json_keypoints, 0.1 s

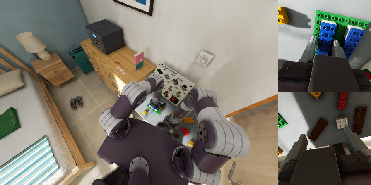R 300 -123 85, -1 0 -100, -45 -89 0, 94. L 425 63 39, 0 0 -100, 98 -20 0, 42. Base. Camera 5 30 932, 48 23 -85, 43 -90 0
{"right": {"points": [301.2, -122.9, 204.9, 325.6, -71.9, 84.7, 274.7, -173.9, 85.1]}, "left": {"points": [424.4, 63.0, 158.8, 455.0, 57.0, 38.9, 394.4, 69.6, 38.7]}, "base": [0.0, 0.0, 0.000]}

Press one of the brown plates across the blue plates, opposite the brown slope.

{"right": {"points": [301.6, -122.8, 204.6, 325.9, -71.8, 84.4, 275.0, -173.8, 84.9]}, "left": {"points": [424.4, 65.1, 171.4, 455.2, 58.7, 51.5, 394.9, 72.4, 51.2]}, "base": [-0.2, 0.1, 0.000]}
